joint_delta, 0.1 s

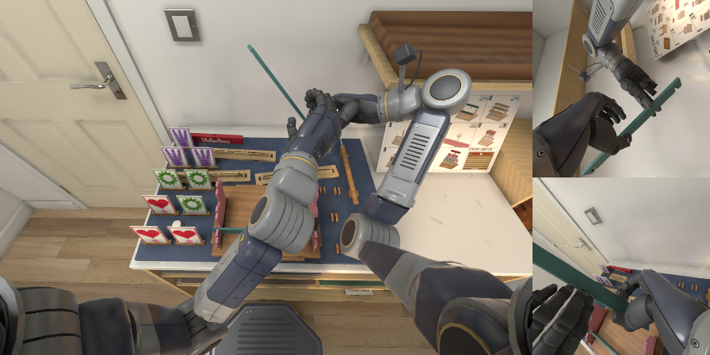R joints 3 44 17 94 52 -115 29, 494 -109 328, -31 80 -51, 95 23 -21, 25, tips 15 27 124, 23 66 126, 6 66 125, -10 43 56, -22 42 51. L joints -60 22 4 117 -48 -55 -36, 462 -73 388, 94 25 -22, -32 87 -38, 28, tips 15 -26 124, 21 -68 125, 4 -69 125, -12 -69 122, -28 -71 109. Torso joints 631. Base. Head 0 54. Camera 106 -1 682, 58 0 -81, 0 -100 0

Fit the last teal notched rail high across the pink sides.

R500500500500500500500486t502520494i499489497m500492497r500499500l501499501 L521504509492531514485501t500500500i500501500l500499500 B500500500
